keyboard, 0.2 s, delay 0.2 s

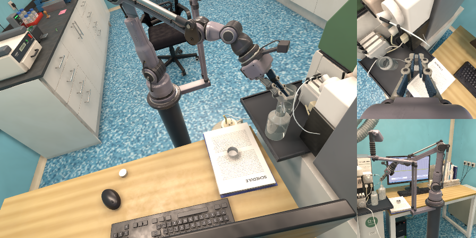R 215 455 425, 55 74 -39, -57 -2 -82, 8. Camera 1506, -17 75 64, 98 22 0

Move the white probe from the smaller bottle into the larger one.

> d1 f11 s2 j1 x8
